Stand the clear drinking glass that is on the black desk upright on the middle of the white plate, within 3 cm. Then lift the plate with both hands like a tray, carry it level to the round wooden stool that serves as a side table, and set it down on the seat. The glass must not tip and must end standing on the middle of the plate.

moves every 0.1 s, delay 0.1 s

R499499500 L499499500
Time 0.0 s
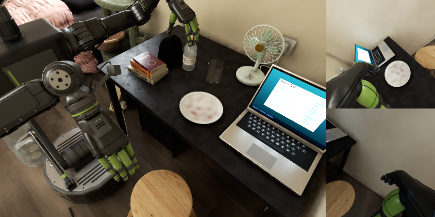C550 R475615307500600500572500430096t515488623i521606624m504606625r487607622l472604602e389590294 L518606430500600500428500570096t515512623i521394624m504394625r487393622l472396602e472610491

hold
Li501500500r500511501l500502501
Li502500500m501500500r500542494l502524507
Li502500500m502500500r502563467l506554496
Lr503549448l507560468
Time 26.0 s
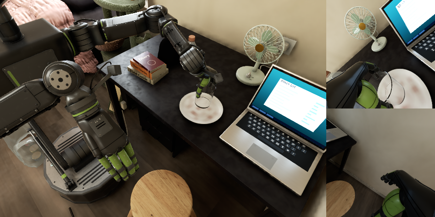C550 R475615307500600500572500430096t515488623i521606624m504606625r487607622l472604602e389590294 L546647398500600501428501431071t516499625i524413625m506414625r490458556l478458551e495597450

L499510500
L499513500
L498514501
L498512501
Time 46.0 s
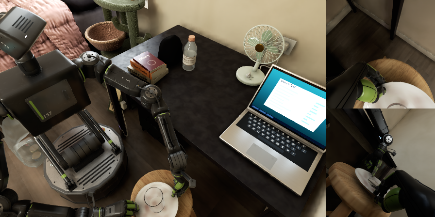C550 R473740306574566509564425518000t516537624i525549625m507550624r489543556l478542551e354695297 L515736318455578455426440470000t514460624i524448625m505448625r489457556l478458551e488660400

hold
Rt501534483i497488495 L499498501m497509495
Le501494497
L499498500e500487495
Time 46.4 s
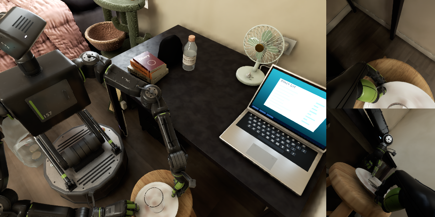C550 R473740306574566510564426518000t515537624i521550625m507551625r489543556l478542551e354695297 L515736318455577455426440470000t515460624i524448626m508448625r489457556l478458551e488660400

Rt502533483i499487494m499492496 Lt504472487m498511494e500487492
Le499486493
Ri497490495 L499497500e499488492
Ri495495498 Le498488493
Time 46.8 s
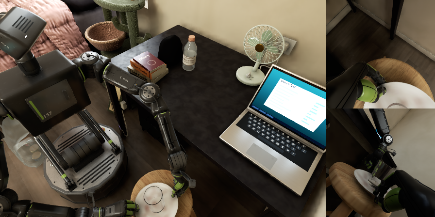C550 R473740306574566510564426518000t515537624i527548624m507550624r489543556l478542551e354695297 L515736318455577455426440470000t515460624i524449625m509448625r489457556l478458551e488655397

Le497488492
Rt502534482i497490496m498491496 Le497490490
Lt505473487
hold
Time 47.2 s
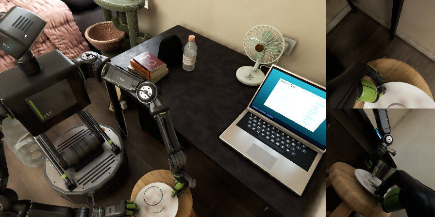C550 R473740306574566510564426518000t514537624i524549625m507551625r489543556l478542551e354695297 L515736318455577455426440469000t515460624i525448625m509448625r489457556l478458551e487649394

hold
L500499501
L500501502
L500503503
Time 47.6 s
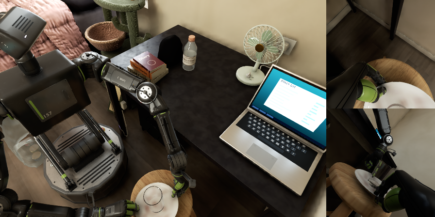C550 R473740306574566510564425518000t514537624i524549625m506551625r489543556l478542551e354694297 L515736318455577455426440470000t515460624i525448625m509448625r489457556l478458551e487649394

Rt505534482m499492496 L500504504
L500505504500500499500e501507503
L500505504e502510503
L500503503t506472487m496512493e501508503
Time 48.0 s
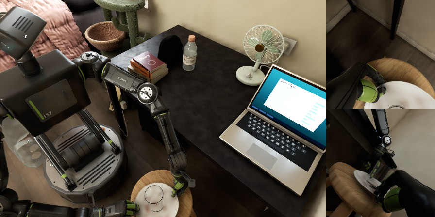C550 R473740306574566510564426518000t514538624i524549625m506551625r489543556l478542551e354694297 L515739319456578455426440470000t515460624i525448626m509448625r489457556l478458551e487651395

L500502503500499499500
hold
Lt506472486m503513492
hold
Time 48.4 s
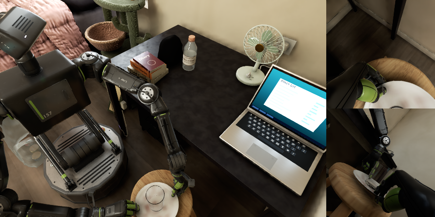C550 R473740306574566510564426518000t514538624i524550625m506551625r489543556l478542551e354694297 L515740320456578455426440469000t515460624i524448626m501449625r489457556l478458551e487653396

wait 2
L500498500i493522488e498495494
Le497492490
Rt505533483i496488495m499491496 Le496490489
Le495490488
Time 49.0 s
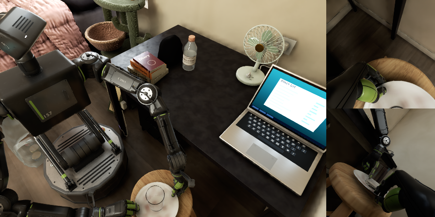C550 R473740306574567510564426518000t515538624i524550625m506551625r489543556l478542551e354695297 L515740320456578455426440469000t515460624i524448626m501449625r489457556l478458551e487651394

Lt505472487i493523488m503513492e495491490
Re500500500 L500497500e495494491
Lt504472487m501512493e497496495
Li493523487m498508495
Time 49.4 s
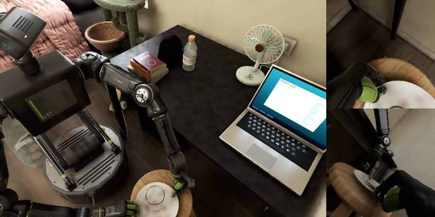C550 R473740306574566510564426518000t515538624i525550626m505551625r489543556l478542551e354695297 L515741320456578455426440469000t516460624i524448626m508449625r489457556l478458551e485647390

hold
hold
hold
R500499500501500501500 L500499501501500500500
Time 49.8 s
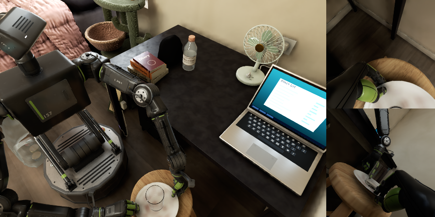C550 R473740306574566510564426518000t515538624i525550626m505551625r489543556l478542551e354695297 L515740320456578455426440469000t516460624i524448626m508448625r489457556l478458551e485646390

R500501500502500501500 L500501501502500501500
R499501500502500502500e504496498 L500502500502501501500
R499502500502501502500e504495497 L500502500502501501500
hold
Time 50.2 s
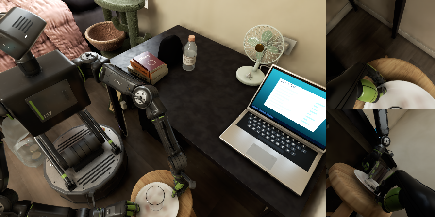C550 R473741306573567512565426516000t515538624i525550626m505551625r489543556l478542551e355694296 L515741320455578457427440468000t516460624i524448626m508448625r489457556l478458551e484649389

Ri495487494 Le501504501
hold
hold
R499503500 L500502501
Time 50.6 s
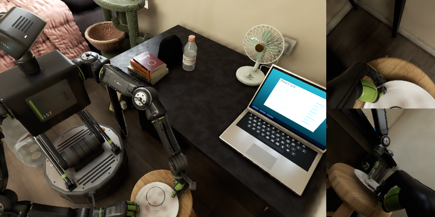C550 R473741306573567512566426514000t515539624i524551626m505551625r489543556l478542551e355693296 L515741320454578458427440467000t516460624i524448626m508448624r489457556l478458551e484650389

R499504500 L500504501
R499505500t505532483i496485493
L499504501
hold
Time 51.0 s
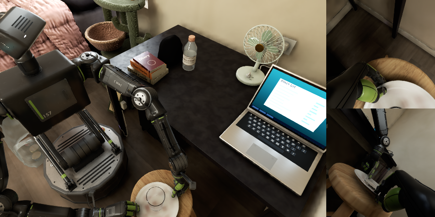C550 R473741306573567512565426514000t515539624i525551626m505552626r489543556l478542551e356693296 L515742320454578458427440467000t516461624i524448625m508449624r489457556l478458551e483651389

Ri492487494
Rt502524489i494489495m500493496 L499504501501500500500t503478491i495517492m498506498
Rt501509497i499496499m500497499 Lt501492497i498506497m499502499e500506502
R500503500t501498500i504500500m500501500 L499503501t500501500i500499500m501499500
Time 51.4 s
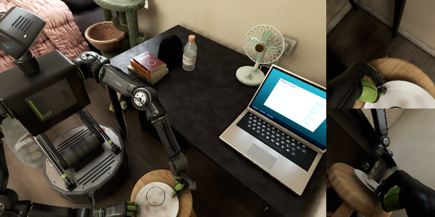C550 R473741306573567512565426514000t515540623i524552626m505552626r489543556l478542551e356694296 L515742320454578458427440467000t516461624i524448626m507449624r489457556l478458551e483651388

R500501501t501496500i502503500m500503500 L500501501t500503500i500497500m501497500
R499499501t500495500i502504500m500505500 L500498501t500504500i500495500m501494500
R498496501t499487501i500515499m500514500r500498503l501498503 L502496502t499512499i500486500m501486500r500502504l501502503e503501505
R497494500i497515498m500513499r501497504l501497504 L504493503t499512500i500488500m500483501l500501503e504501506
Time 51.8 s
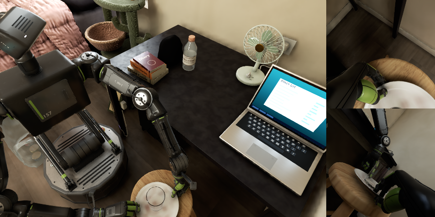C550 R473741305573568512566426515004t516536624i528555626m505556626r489543556l478542551e355693296 L516741320454578458427440467004t516465624i524445625m508447624r489457556l478458551e484652389

R493493499t499489501i496510499m501508500r500498506l500499503 L507491505t500506500m499482501r500502507l501502505e504499507
R489492498t499492500i497502500m501502500l500500502 L508489506m498487501r500500504l500501503e505498509
R486490498t499494500i498498501r500500502l500500502 L507483509t500498500m497492501r500500504e509492515
R484487497t499500500m500499500r500500502 L503477511m499503501l500500502e512485520
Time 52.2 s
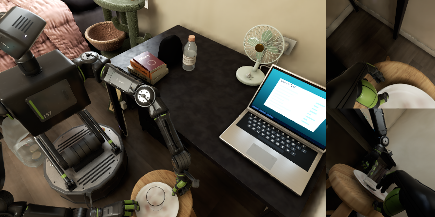C550 R470739305573568512566427515029t515525624i525569625m506568626r490540562l478540555e352692294 L519738322454579458427440467029t515475624i524433625m507427624r490459562l478460556e486651393

R482481497t500503500r500500502l501500502 L497470514m500507501r500500502e515480527
R481476498t500504500r500500502 L492465517m501507500r500500502l501500502e515475532
R480472497r500500502l500500502 L491461518
R479471497 L491462518r500501501l501500501
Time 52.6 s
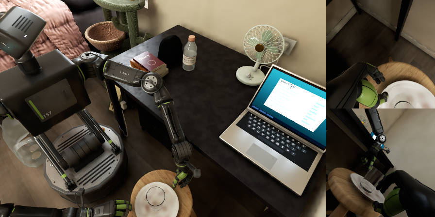C550 R463731303573568511566426515027t515525624i524567626m506567626r490540564l479540557e342688291 L518726328455579458427440467026t515473624i524433625m506432626r490459565l478460558e492642404

R479472497r500500501l500500501 L491465517
R481473497 L491467515500500501500l500500501
R486479498l501499501 L493475512
R491487499 L496483508
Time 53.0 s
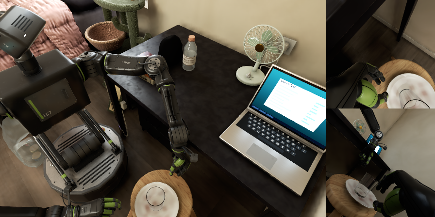C550 R454719302573568511566427515025t515526624i524567626m506567626r490540566l478540559e331681287 L514711335455579458427440467025t515473624i524433625m506433625r490460566l479461559e495631416

R496494500 L498492504
hold
hold
hold
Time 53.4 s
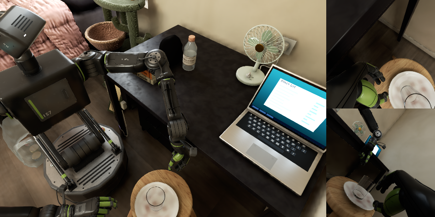C550 R451716301573568512566426515026t515526624i524567626m506567626r490540566l479539560e329679286 L513707337455579458427440467025t515473624i524433625m506433625r490460566l478461559e495629419

hold
R500499500 L500499501
hold
hold
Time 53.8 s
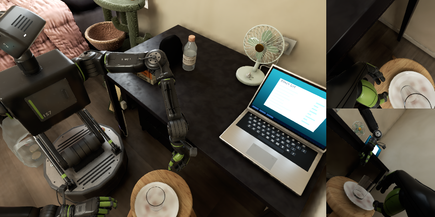C550 R451716301573568512566426515026t515526624i524567626m506567626r490540566l479539560e329679286 L513707337454579458427440467025t515473624i524433625m506433625r490460566l478461559e495629419

R500499501
hold
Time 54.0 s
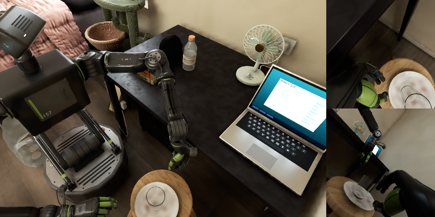C550 R451716301573568512566426515026t515526624i524567626m506567626r490540566l479539560e329679286 L513707337454579458427440467025t515473624i524433625m506433625r490460566l478461559e495629419

hold
hold
hold
hold
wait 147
done
